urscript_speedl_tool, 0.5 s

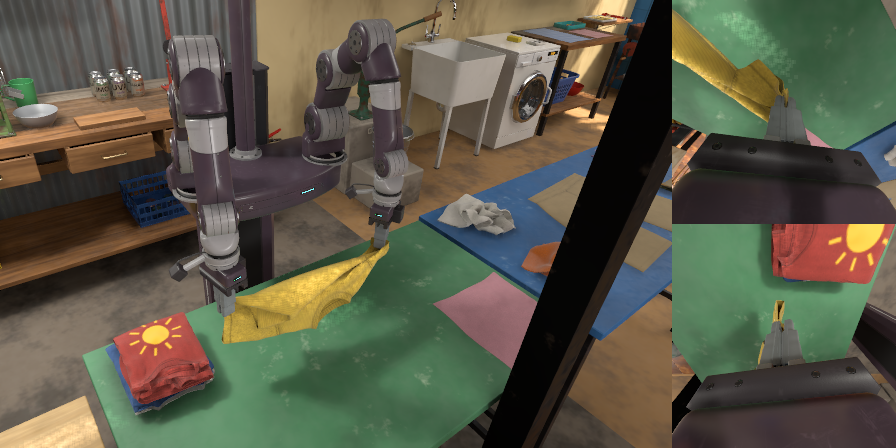R -189 708 747, 0 100 0, -73 0 69, 5. L 156 706 1007, 0 100 -1, 39 1 92, 3. Base. Camera 1709, 3 55 84, 100 -6 0

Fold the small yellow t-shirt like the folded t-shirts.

speedl(in_tool([0.000, 0.000, 0.002, 0.00, 0.00, 0.00]), a=5) # right
rq_move(249) # right
speedl(in_tool([0.000, 0.000, 0.002, 0.00, 0.00, 0.00]), a=5) # left
rq_move(255) # left
set_base([0.000, 0.000, 0.000])
